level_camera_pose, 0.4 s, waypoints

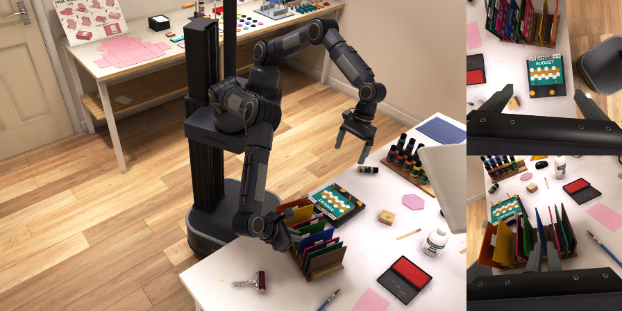R 200 926 719, 71 63 31, 29 13 -95, 10. L 413 829 1010, -21 94 -26, -45 14 88, 110. Base. Camera 1826, 0 64 77, 100 0 0
R550731430571563531529513405010 L603707503479594474455514588110 B500500500

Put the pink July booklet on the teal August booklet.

R549734422567569528538501407010 L603707503478594474456514589110
